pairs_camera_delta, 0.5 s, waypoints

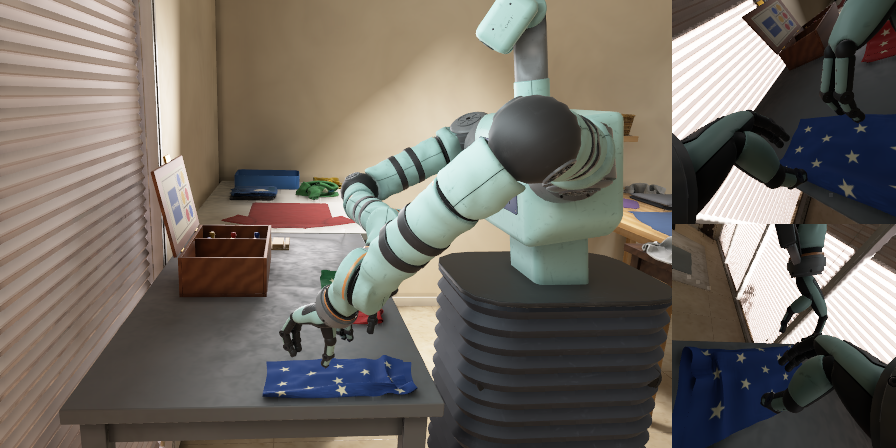R 42 189 937, 0 100 7, -72 5 -70, 44, tips 13 11 104, 18 68 105, 3 68 105. L -41 208 851, -4 91 41, 83 26 -49, 44, tips 13 -11 104, 18 -68 106, 3 -67 106. Base. Camera 478, 3 -97 -24

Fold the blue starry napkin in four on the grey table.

R: position x=-45 y=+8 z=+12 rotation rx=-3.5 ry=+28.4 rz=+1.4 grip=+1 thumb thumb_x=+0 thumb_y=+0 thumb_z=+0 index index_x=+0 index_y=-1 index_z=+0 middle middle_x=+0 middle_y=+0 middle_z=+0 | L: position x=+44 y=+8 z=+17 rotation rx=+3.6 ry=-24.8 rz=-11.5 grip=+1 thumb thumb_x=+0 thumb_y=+0 thumb_z=+0 index index_x=+0 index_y=+1 index_z=+0 middle middle_x=+0 middle_y=+0 middle_z=+0 | base forward=+0 left=+0 turn_left=+0.0
